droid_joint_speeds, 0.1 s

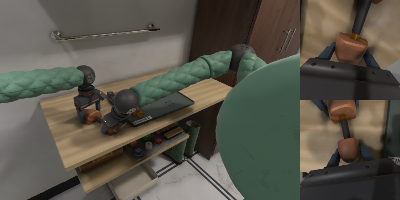R joints 103 26 -105 120 -116 65 76, 687 94 19, 46 24 -85, 45 -89 -1, 56. L joints 106 38 -110 100 100 -78 87, 806 156 14, 1 0 -100, -48 88 0, 83. Torso joints 463. Base. Camera 58 206 546, 77 -37 -52, -41 -91 4

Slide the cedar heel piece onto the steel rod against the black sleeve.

[0.00, 0.00, 0.00, 0.00, 0.00, 0.00, 0.00, 0.32, 0.00, 0.00, 0.00, 0.00, 0.00, 0.00, 0.00, 0.33, 0.000, 0.000, 0.000, 0.00]
